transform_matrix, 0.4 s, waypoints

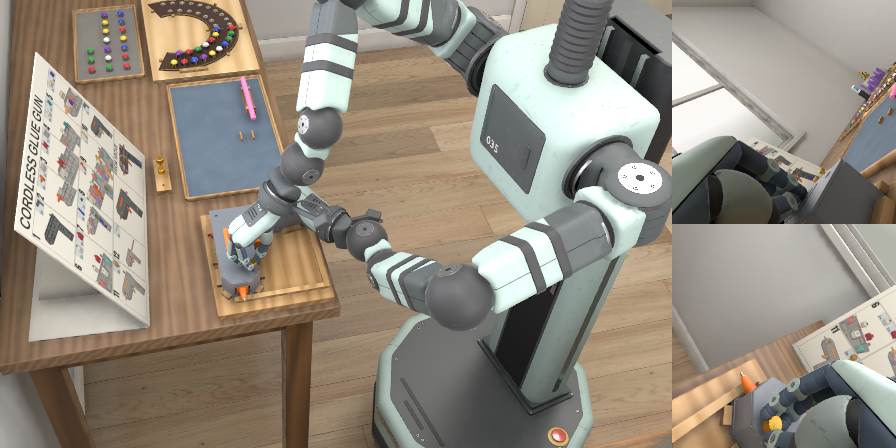R 543 -85 65, -1 1 -100, 100 1 -1, 2, tips 7 31 103, 21 44 105, 4 48 105, -9 35 48. L 445 -196 60, 35 -65 -68, -31 60 -73, 0, tips 12 -41 102, 19 -43 106, 3 -43 106, -11 -40 103. Base. Camera 834 740 1096, -32 -60 -73, -90 43 4
right matrix: -0.015 1.000 -0.012 0.543 1.000 0.015 0.005 -0.085 0.005 -0.012 -1.000 0.065; gripper: 0.002; thumb: 0.007 0.031 0.103; index: 0.021 0.044 0.105; middle: 0.004 0.048 0.105; ring: -0.009 0.035 0.048
left matrix: -0.884 -0.313 0.346 0.445 -0.467 0.602 -0.648 -0.196 -0.005 -0.735 -0.678 0.060; gripper: 0.000; thumb: 0.012 -0.041 0.102; index: 0.019 -0.043 0.106; middle: 0.003 -0.043 0.106; ring: -0.011 -0.040 0.103
base: 0.000 0.000 0.000

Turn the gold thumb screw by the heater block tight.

right matrix: 0.557 0.831 -0.005 0.545 0.831 -0.557 0.013 -0.085 0.008 -0.011 -1.000 0.065; gripper: 0.000; thumb: 0.015 0.055 0.092; index: 0.017 0.034 0.101; middle: 0.004 0.036 0.098; ring: -0.009 0.036 0.047
left matrix: -0.885 -0.320 0.338 0.445 -0.466 0.614 -0.637 -0.195 -0.004 -0.721 -0.693 0.050; thumb: 0.013 -0.041 0.102; index: 0.018 -0.036 0.103; middle: 0.003 -0.038 0.104; ring: -0.010 -0.038 0.102
